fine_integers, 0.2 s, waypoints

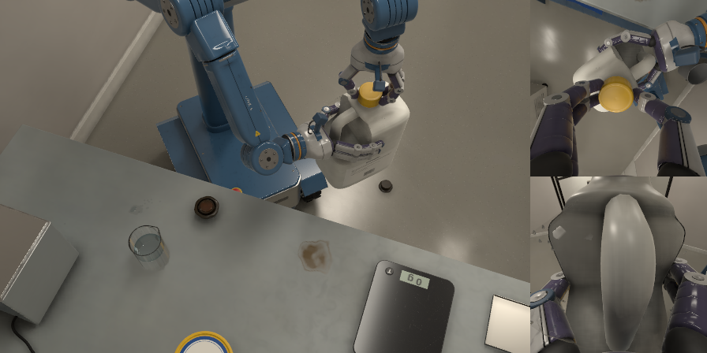R 619 114 1067, 0 98 -20, 100 1 6, 112, tips 0 -68 143, 12 62 147, -12 60 146. L 621 117 1183, -3 0 -100, -51 -86 2, 37, tips 0 26 145, 12 -28 146, -12 -30 146. Camera 1166 -308 2036, -47 17 -87, 41 91 -5
61893,11355,106747,-13195,-14021,-11479,11171,0,-6751,14342,1151,6239,14653,-1152,6019,14630,62139,11730,118274,30176,-8334,-481,3731,0,2557,14475,1151,-2780,14607,-1152,-2989,14596

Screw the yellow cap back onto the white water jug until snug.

61638,11245,107305,-13136,-14018,-11520,9695,0,-2033,14316,1151,2695,14694,-1152,2322,14489,61742,11629,118400,27517,-14863,-430,2239,0,-691,13052,1151,169,13448,-1151,-348,13752
